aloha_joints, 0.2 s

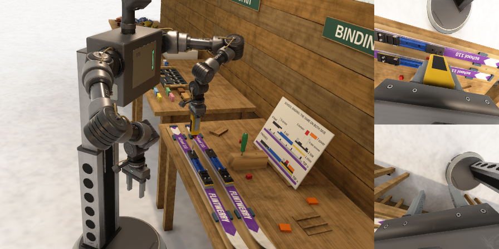R joints 77 56 -121 135 -63 -34 -90, 282 -340 953, 0 0 -100, -95 31 0, 58. L joints 95 17 -117 135 -69 -14 63, 341 155 1042, -1 1 -100, -62 78 1, 42. Torso joints 914. Base. Camera 840 -1385 1836, -30 85 -44, 93 37 8
[1.656, 0.297, -2.043, 2.358, -1.196, -0.241, 1.097, 0.38, 1.344, 0.978, -2.118, 2.355, -1.094, -0.593, -1.563, 0.53, 0.914, 0.000, 0.000, 0.000]

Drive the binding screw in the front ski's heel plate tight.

[1.652, 0.299, -2.042, 2.356, -1.192, -0.244, 1.092, 0.29, 1.344, 0.979, -2.118, 2.354, -1.093, -0.593, -1.565, 0.53, 0.915, 0.000, 0.000, 0.000]
